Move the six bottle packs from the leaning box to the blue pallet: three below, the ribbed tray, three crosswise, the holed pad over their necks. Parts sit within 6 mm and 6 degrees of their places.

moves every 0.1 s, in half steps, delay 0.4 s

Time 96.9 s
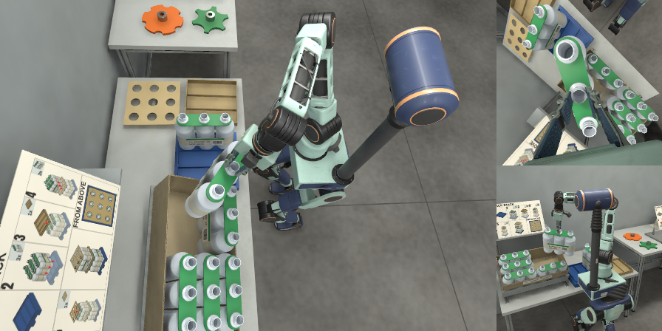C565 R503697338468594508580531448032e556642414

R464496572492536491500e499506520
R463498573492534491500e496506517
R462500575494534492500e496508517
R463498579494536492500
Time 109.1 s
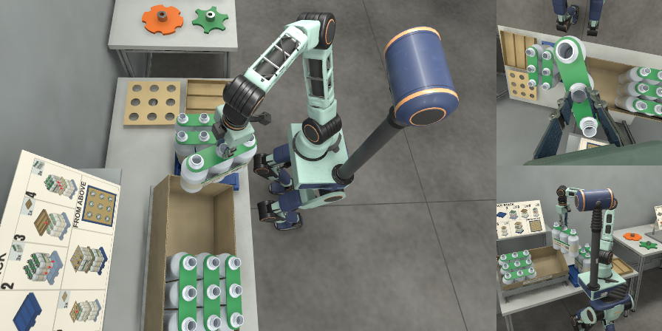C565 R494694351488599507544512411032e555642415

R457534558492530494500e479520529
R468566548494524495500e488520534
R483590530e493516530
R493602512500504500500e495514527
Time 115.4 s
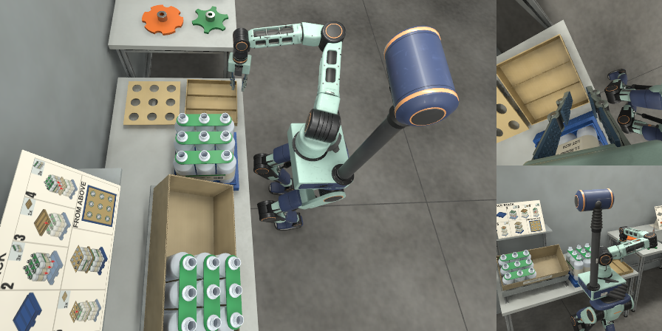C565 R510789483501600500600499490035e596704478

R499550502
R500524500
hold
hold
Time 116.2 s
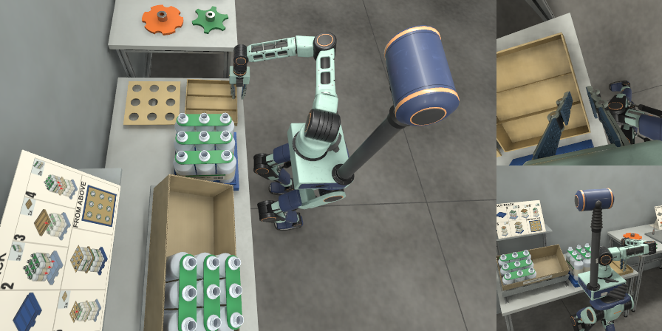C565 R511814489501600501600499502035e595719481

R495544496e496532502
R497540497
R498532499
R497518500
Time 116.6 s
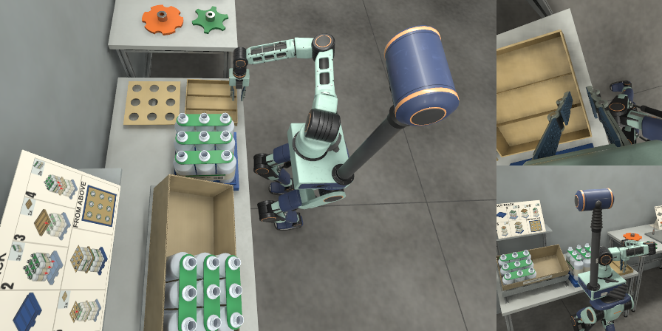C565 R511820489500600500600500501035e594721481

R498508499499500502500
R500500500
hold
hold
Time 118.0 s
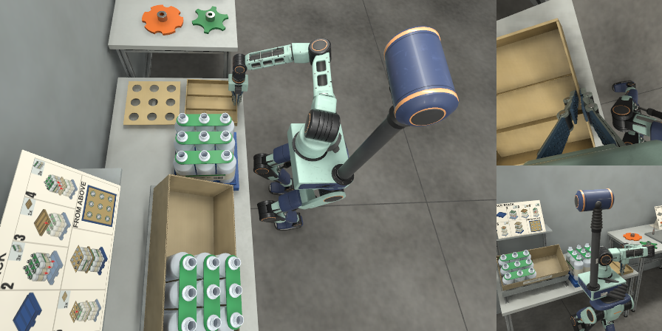C565 R510828489500600499600500502004e593727481

R501464498e510482500
R500436500
R499414502e513454497
R500402500e511452496
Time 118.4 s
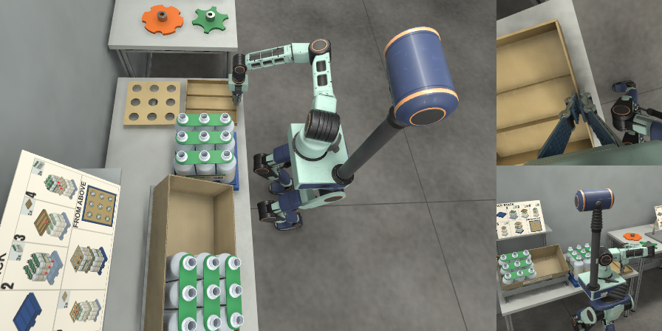C565 R510828489500600499600500502003e593727481

R498398499e511446493
R500396500e509448492
R500394500e508450491
R498396499e505446488
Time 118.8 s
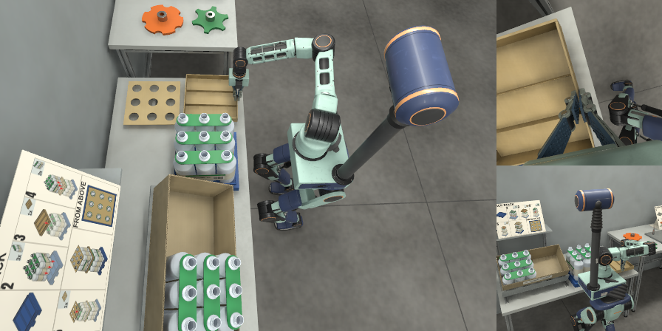C565 R510818488500600500600500502003e595720481

R498396499e503448487
R500396497500502500500e503452487
R499396492500506500500
R497406472500510500500
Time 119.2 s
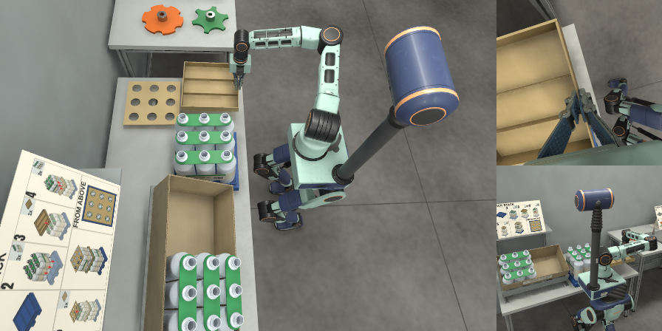C565 R510792488500600500600500502003e597708479

R497414448500516500500e501448480
R496430429500524500500e501454480
R493448414499530502500e497454479
R491466401497534500500e492454478
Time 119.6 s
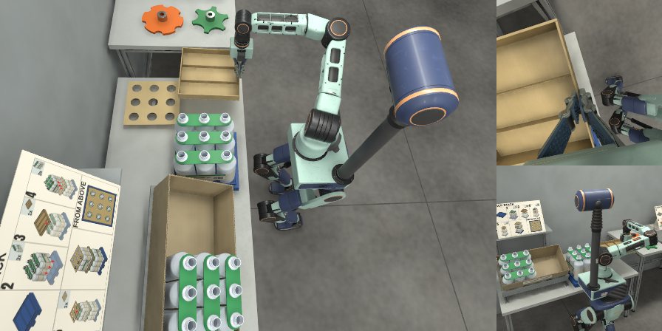C565 R510769487500600500600500500003e598696476

R487478396497534500500e484456479
R483488398499534502500e478460479
R479494397499536502500e471460479
R479500397497536500500e464460478
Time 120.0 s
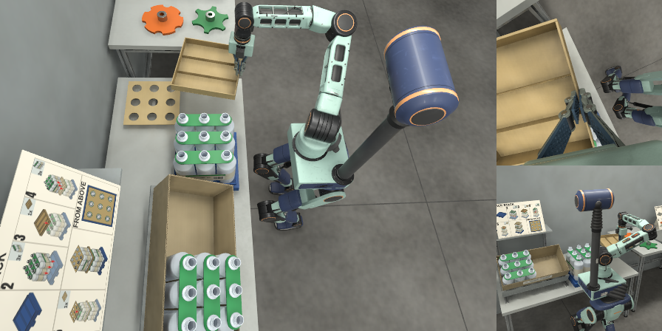C565 R509753473500600501598500482003e597685471

R476502400497536500500e458460476
R474502400499536502500e452460470
R470502402499536502500e449460468
R467502405497536503500e444462464
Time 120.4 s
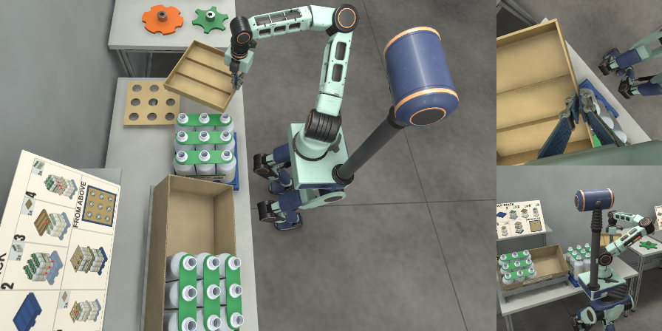C565 R506749450500600501590500456003e592675466

R466502407497536503500e442462460
R464502408500536503500e439464455
R462502411500534503500e438468449
R459502411499536502500e438470446
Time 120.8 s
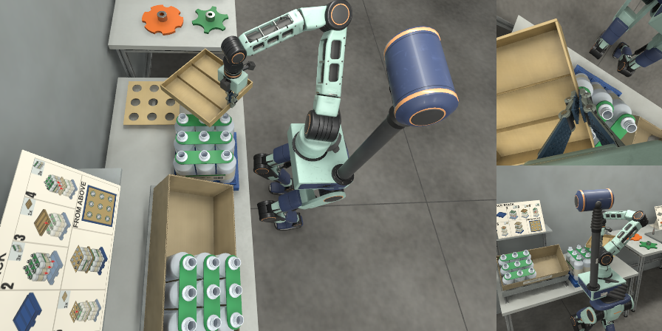C565 R501750428501600501574500433003e581665459

R460502417499536502500e440476447
R459502421500534503500e443482447
R457502423499534504500e444486448
R458500426500534503500e446490450
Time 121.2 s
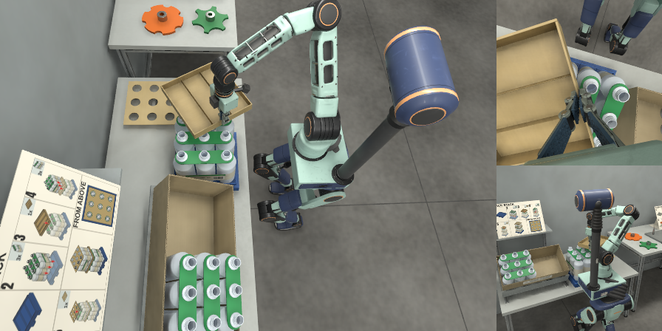C565 R493751408501600501553500415003e567657448

R460500433499532502500
R465500442499528502500
R474500460500520503500
R485500477500512503500
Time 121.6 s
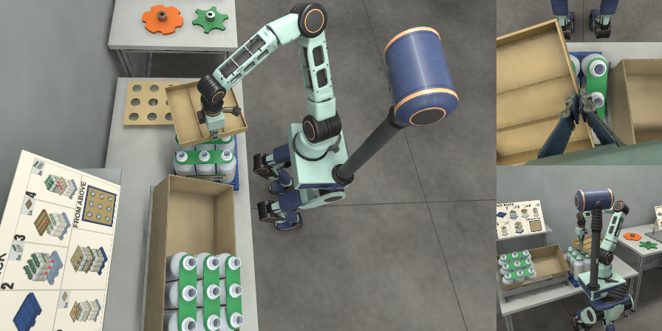C565 R484751390501600500528500404003e553653436

R494500492
hold
R500500500500500500500
hold
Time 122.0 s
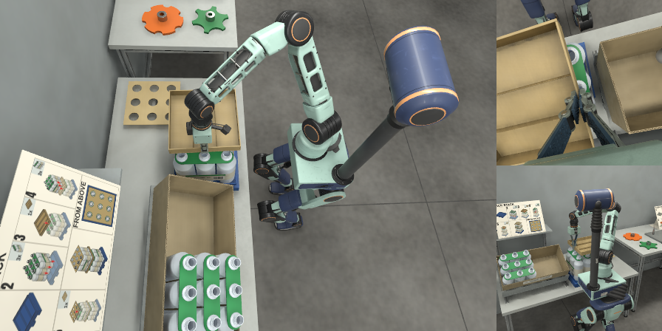C565 R476752377501600500507500400003e543652427

R502502491
R504506477
R505510465
R505514463
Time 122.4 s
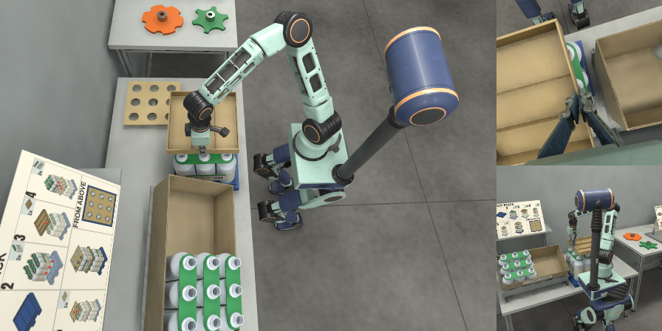C565 R476752376500600500505500400003e542652427

R503518471500498500500e479510493
R501520483
R501516496
hold
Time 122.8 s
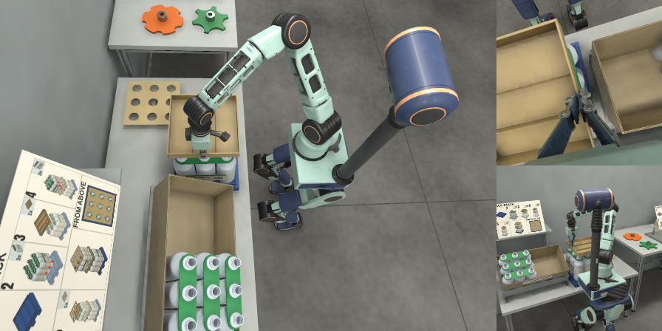C565 R476753371500600500505500400003e540653424

hold
hold
hold
R500500500500500500516
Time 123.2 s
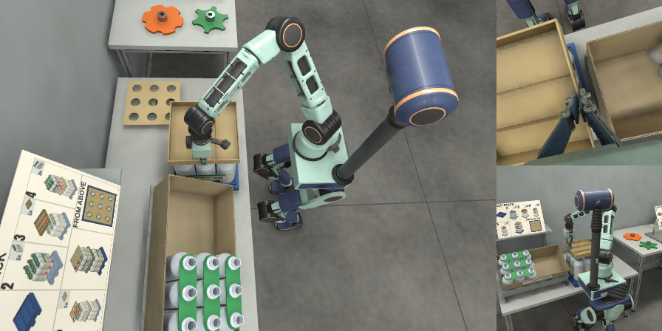C565 R477757367500600500506500400003e537654423

hold
hold
hold
hold
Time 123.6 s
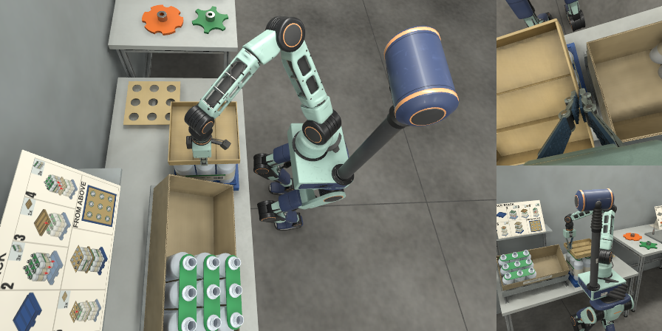C565 R477757367500600499506499400003e537654424

hold
R500476500501500498533
R499452494500498500500
R502436478503492503500
R503434459505484504500e509484474
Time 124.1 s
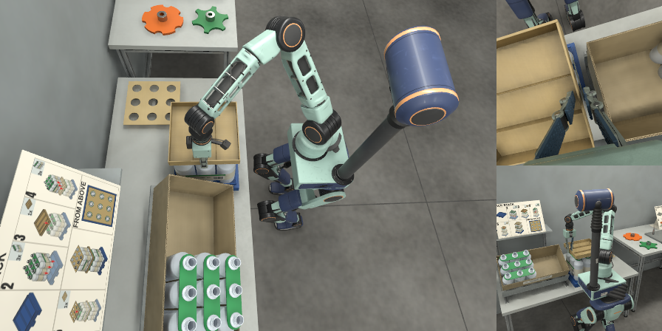C565 R477757367500600499506499400022e537654424

R504452433508476506500e492492465
R504476420508470509500e479498457
R503488412508466509500e473502451
R505488413508466509500e471504450
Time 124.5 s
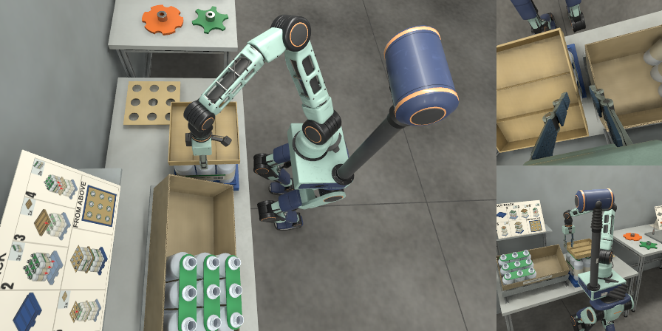C565 R477746364499600501510501401054e540651421

R505488413508468509500e472506449
R506488411508466509500e472508446
R504488410508466509500e473508444
R505488413508466509500e476510441
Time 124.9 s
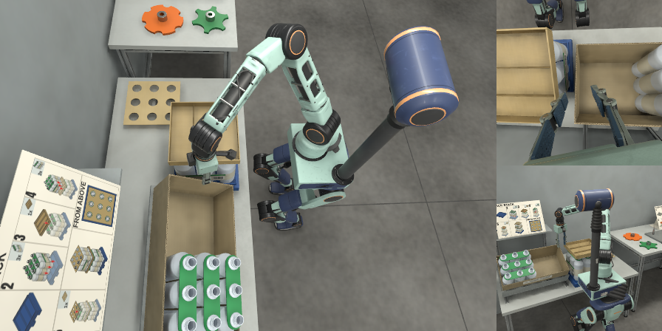C565 R478741347492600506533508406055e536650412

R504488410507466511500e477514440
R505488413507468511500e480516442
R505488413507466511500
R506488411508466509500
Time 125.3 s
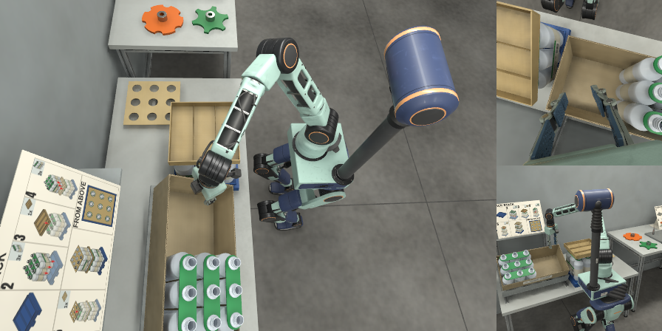C565 R479738327483598510555517418055e530652400

R505488413508466509500
R505488413507466511500
R504490410507466511500e491524435
R503494412507468511500e491530435
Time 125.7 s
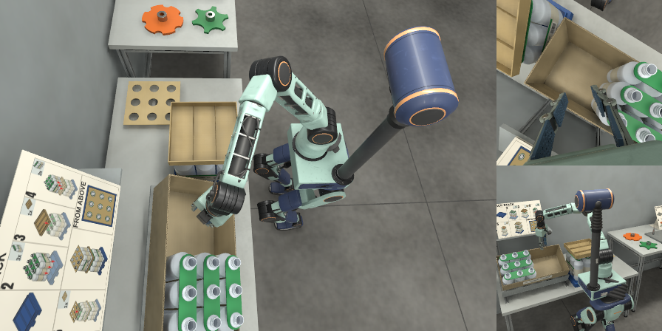C565 R480735307474596510572527436055e525656386

R499498413507466511500e497528435
R499502413508466509500e501530436
R496506414508466509500e502532434
R495512412507466511500e505534437
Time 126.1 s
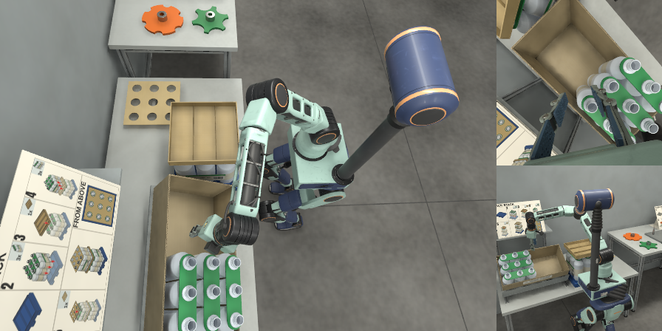C565 R482733288465593508584535458055e523661371

R492516418505468509500e508534444
R493518424505470509500e508536447
R493514442504478508500
R495510459501484506500
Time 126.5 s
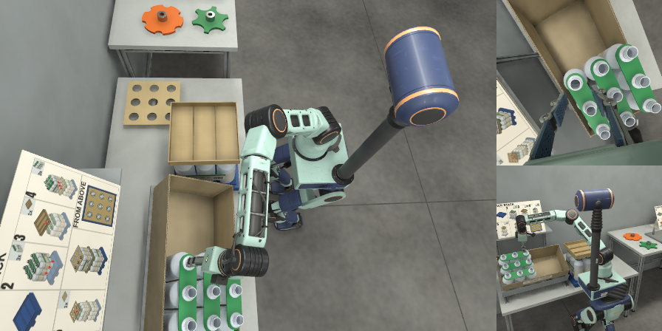C565 R481734269457590504589543483055e523668355

R497502479500490503500
hold
R500500500
hold
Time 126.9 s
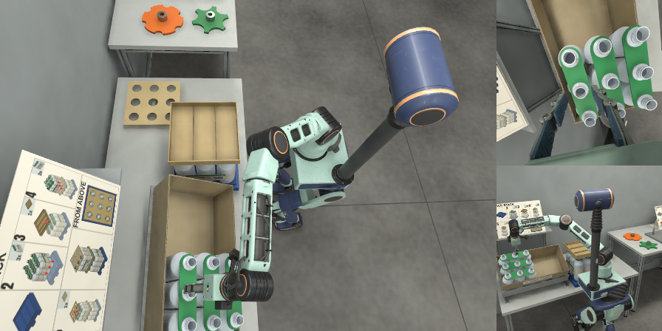C565 R480737254452588499588548503055e525676343

R499502502
R494512501
R487524500499500502500
R483534499
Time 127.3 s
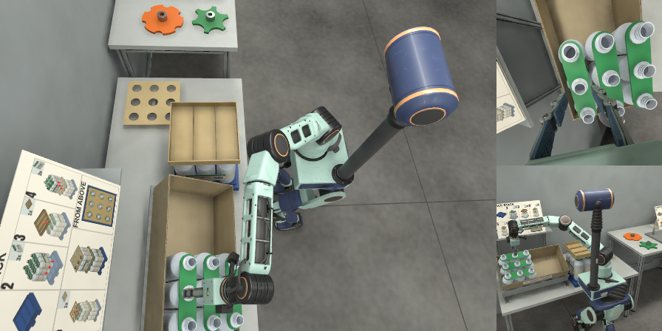C565 R480738252451587498587549505055e525677341

R483534499499500502500
R486530498
R489524501
R493512502
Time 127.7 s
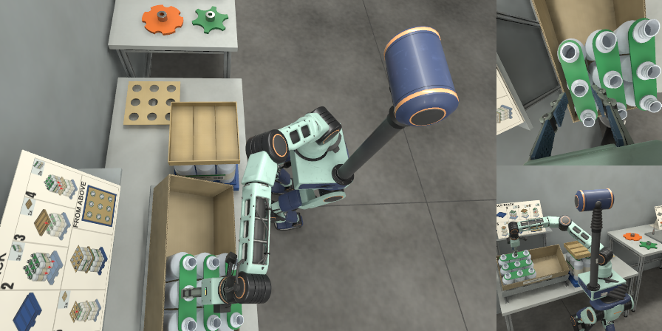C565 R478741252451587498587549505055e524678342

R497502500497500500500
hold
hold
R501500498500500500460
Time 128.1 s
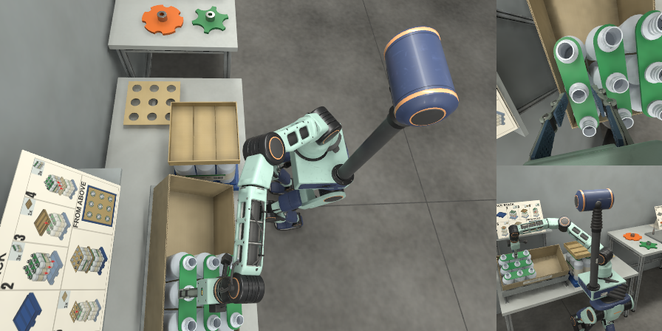C565 R475747252450587498587550505055e522680341

R500500500502500501460
R500500500502500501460
R500500500500500500460
R500500500500500500466
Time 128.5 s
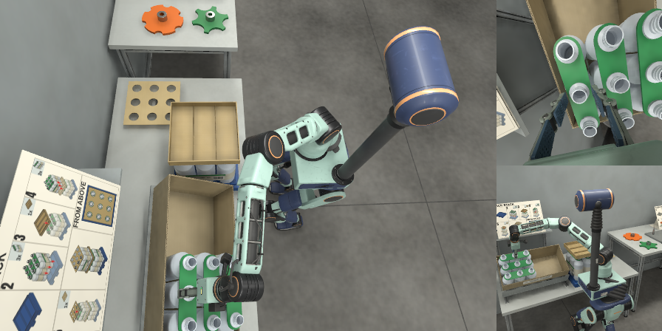C565 R475747252450587496587550504055e522680342

hold
R502496501
R512478502
R526456500e509482505
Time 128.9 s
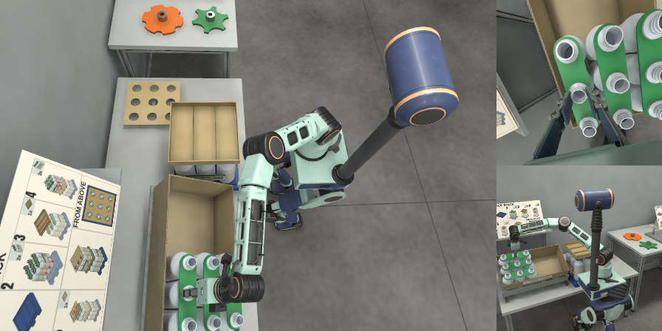C565 R475747252450586497586550505032e522680342

R541432500e516474506
R549416504
R553406505
R556406505
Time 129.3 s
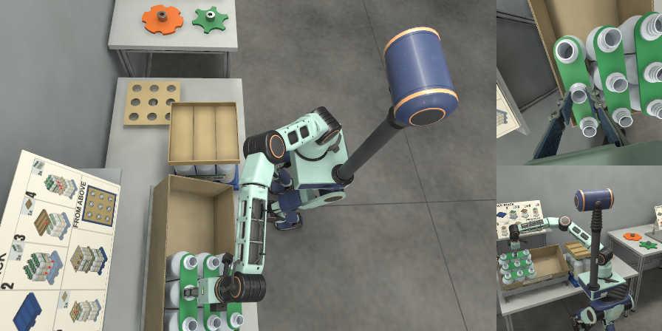C565 R477744252450587497586550505032e523679342

R552406509500500500500
R546408517500500497500e528468510
R526412540499502494500e514468527
R506424562500502490500
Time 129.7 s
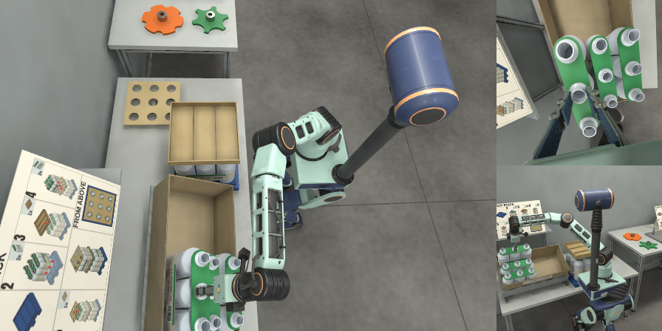C565 R487726253450587497586550504032e528671343

R482440581502500488500
R466458591502500486500
R455472595502500486500e479478576
R453478594502500486500e478486570
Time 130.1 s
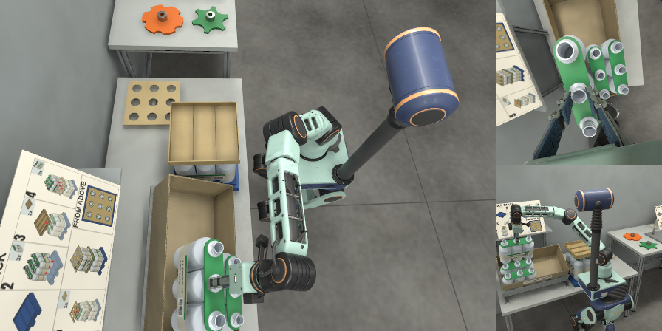C565 R495706259453588497588547504032e534664346

R453480594503502487500e482490566
R453478594504502485500
R451480594503500484500
R451482594502500486500
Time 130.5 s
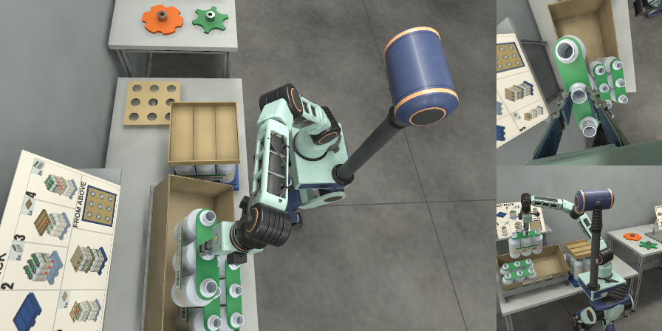C565 R488697279464593497593537505032e531657362

R454482597502502488500e486502548
R456484596503502487500e484506544
R459488596503500487500e490504544
R464492597502500488500e504494542
